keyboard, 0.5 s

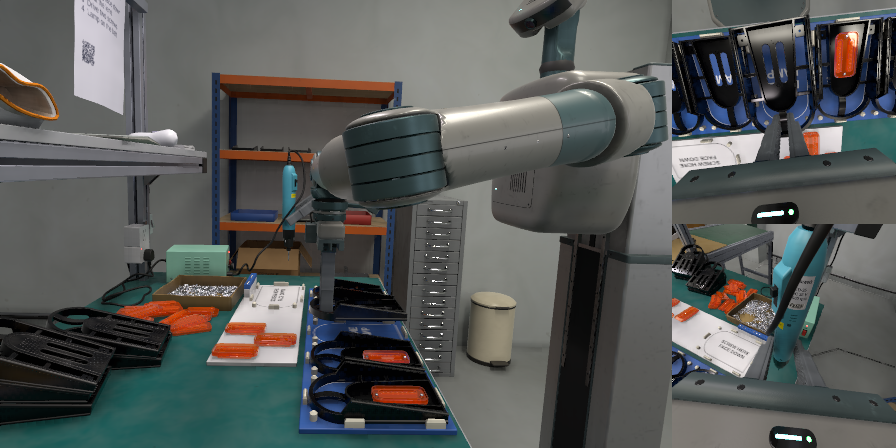R -128 149 1189, -75 59 -31, -37 1 93, 36. L -10 263 792, 0 100 0, 9 0 -100, 13. Base. Camera 328, 0 13 99, 100 -4 0

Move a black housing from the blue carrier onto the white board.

R> x10 L> a46 r5 w60 q33 x13
